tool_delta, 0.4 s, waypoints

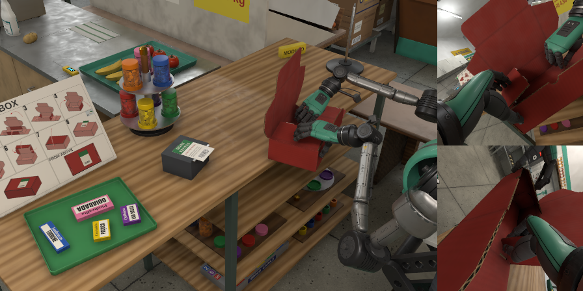R 307 911 1409, -44 89 10, -44 -12 -89, 0, tips 17 32 123, 20 47 125, 4 42 123, -11 43 119, -28 49 109. L 288 845 1205, -35 87 34, 71 48 -52, 80, tips 15 4 125, 21 -91 125, 4 -91 125, -12 -87 121, -28 -89 109. Base. Camera 1820, 0 58 82, 100 1 0

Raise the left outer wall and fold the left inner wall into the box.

R505500509498501500500t504533485i498482491m501491494r500500501l500500500 L501510504492500510479t500493501i500506500m500502500r500502500l500501500 B500500500
